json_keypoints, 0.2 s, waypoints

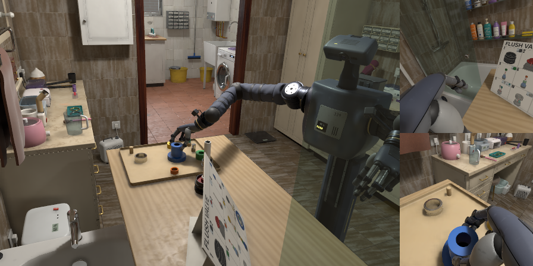R 552 -486 72, 53 11 -84, 21 -98 0, 49, tips 16 16 124, 24 80 125, 6 80 125, -10 40 63, -21 39 57. L 529 342 293, 40 -26 -88, -83 -51 -23, 92, tips 15 7 124, 23 -100 126, 6 -100 125, -10 -40 66, -21 -40 60. Base. Camera 1275 635 727, -55 -73 -40, -81 59 4
{"right": {"points": [487.7, -498.9, 172.3, 544.4, -452.1, 71.4, 558.7, -519.5, 71.6], "thumb": [15.8, 16.2, 124.0], "index": [23.6, 80.0, 125.4], "middle": [6.4, 80.1, 124.7], "ring": [-9.7, 40.1, 63.0], "little": [-21.3, 39.4, 56.8]}, "left": {"points": [480.9, 373.3, 397.9, 482.7, 313.6, 279.8, 575.6, 370.1, 305.5], "thumb": [14.9, 6.6, 124.3], "index": [23.5, -100.1, 125.6], "middle": [5.8, -100.2, 125.3], "ring": [-9.8, -40.2, 65.9], "little": [-21.0, -39.5, 59.5]}, "base": [0.0, 0.0, 0.000]}

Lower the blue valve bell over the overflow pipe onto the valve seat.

{"right": {"points": [487.8, -499.0, 172.1, 546.1, -459.5, 71.3, 557.2, -512.1, 71.5], "thumb": [17.7, 45.6, 117.1], "index": [22.6, 63.1, 122.4], "middle": [5.3, 64.0, 121.7], "ring": [-9.7, 40.2, 60.6], "little": [-20.3, 40.4, 55.2]}, "left": {"points": [480.9, 371.9, 398.8, 481.0, 311.1, 280.2, 577.4, 369.8, 306.9], "thumb": [14.9, 10.6, 123.3], "index": [23.5, -104.1, 124.6], "middle": [6.8, -104.1, 125.3], "ring": [-9.8, -40.1, 65.8], "little": [-21.2, -39.6, 59.3]}}
